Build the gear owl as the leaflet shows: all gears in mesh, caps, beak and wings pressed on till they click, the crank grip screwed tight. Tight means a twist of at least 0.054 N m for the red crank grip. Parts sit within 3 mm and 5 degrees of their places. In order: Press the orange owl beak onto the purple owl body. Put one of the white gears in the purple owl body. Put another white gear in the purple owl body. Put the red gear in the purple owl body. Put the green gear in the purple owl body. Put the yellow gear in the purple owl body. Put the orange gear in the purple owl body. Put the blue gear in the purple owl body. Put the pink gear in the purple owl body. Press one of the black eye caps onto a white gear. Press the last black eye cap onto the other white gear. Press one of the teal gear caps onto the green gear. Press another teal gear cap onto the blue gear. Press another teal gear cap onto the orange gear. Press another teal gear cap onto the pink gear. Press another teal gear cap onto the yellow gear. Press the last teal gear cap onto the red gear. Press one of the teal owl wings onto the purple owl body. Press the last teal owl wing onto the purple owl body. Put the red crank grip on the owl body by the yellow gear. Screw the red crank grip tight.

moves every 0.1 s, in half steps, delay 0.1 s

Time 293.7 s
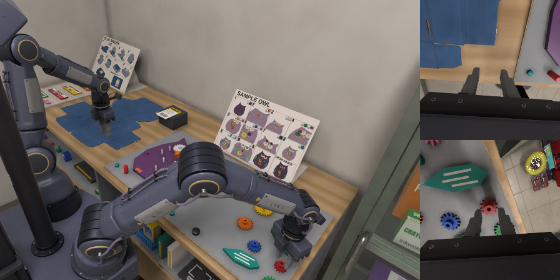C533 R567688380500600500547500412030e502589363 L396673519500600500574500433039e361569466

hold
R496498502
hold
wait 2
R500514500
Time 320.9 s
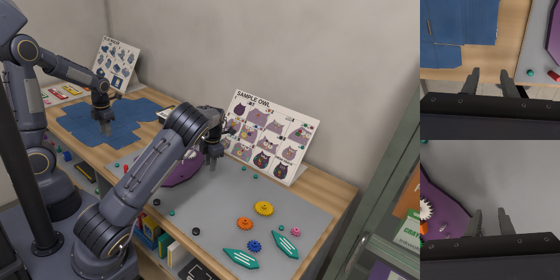C533 R514678475501600501552501415030e492589405 L396673519500600500574500433039e360569466

R590498436500496500500
R588498433498496500500
R588498435500494500500
R590498436500494500500
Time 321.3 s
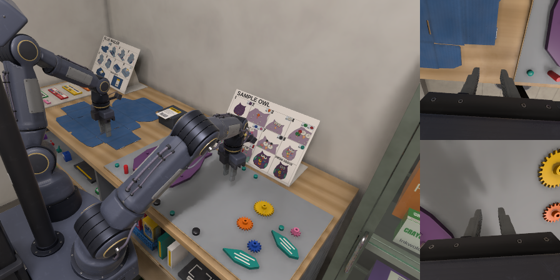C533 R533679462501600501555500417030e498590397 L396673519500600500574500433039e360569466

R588500435500494500500e534524470
R586502435500494500500
R590508436500494500500
R581518441
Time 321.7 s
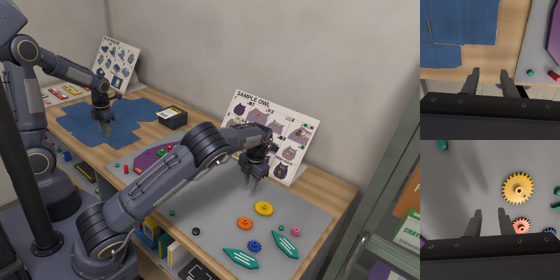C533 R551679448500600501559501419030e504594390 L396673519500600500574500433039e360569466

R555534460500496500500
R529542477
R509532493
R500516496
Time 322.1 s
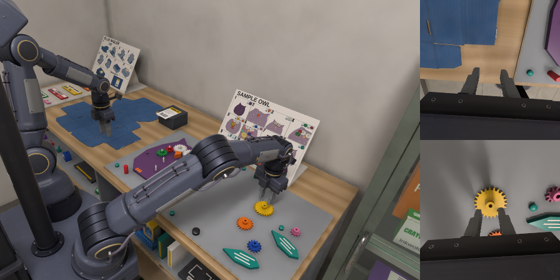C533 R564685440499600501561501421030e510601388 L396673519500600500574500433039e360569466

R498504498
hold
hold
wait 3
R498498500
